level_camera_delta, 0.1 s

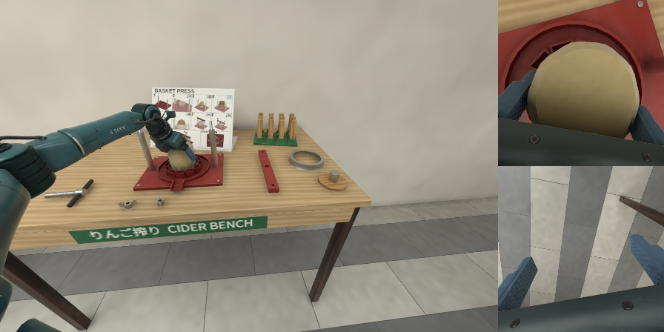R 403 164 145, 1 100 0, -49 1 87, 110. L -261 339 620, 20 88 43, 91 -1 -41, 94. Base. Head 16 32. Camera 412, 0 53 85, 100 0 0

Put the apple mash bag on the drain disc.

R500500500 L500501500500500501494
